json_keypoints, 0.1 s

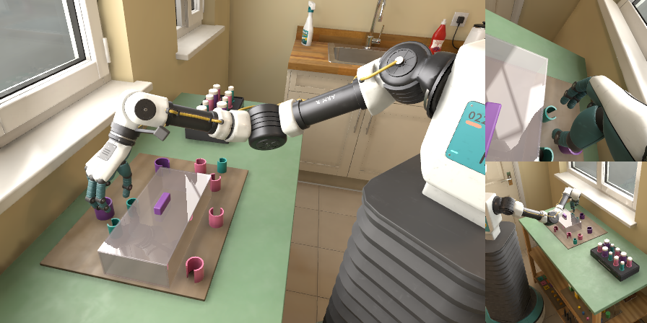R 540 -508 105, 0 0 -100, 94 35 0, 43, tips 15 18 124, 24 76 125, 7 76 125, -10 41 65, -21 39 59. Base. Camera 669 130 616, -51 -66 -55, -81 59 5
{"arm": {"points": [539.8, -508.0, 225.0, 509.9, -518.9, 105.0, 569.2, -497.0, 104.9], "thumb": [15.1, 18.0, 124.2], "index": [23.5, 76.1, 125.4], "middle": [6.7, 76.3, 125.0], "ring": [-9.7, 40.6, 65.5], "little": [-21.4, 39.2, 59.4]}, "base": [0.0, 0.0, 0.000]}

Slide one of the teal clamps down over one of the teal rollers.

{"arm": {"points": [553.1, -500.7, 207.3, 524.2, -515.8, 87.4, 580.8, -485.1, 87.2], "thumb": [15.2, 17.1, 124.3], "index": [23.9, 75.7, 124.9], "middle": [6.9, 76.7, 125.0], "ring": [-9.8, 40.6, 65.6], "little": [-21.2, 39.3, 59.6]}, "base": [0.0, 0.0, 0.001]}
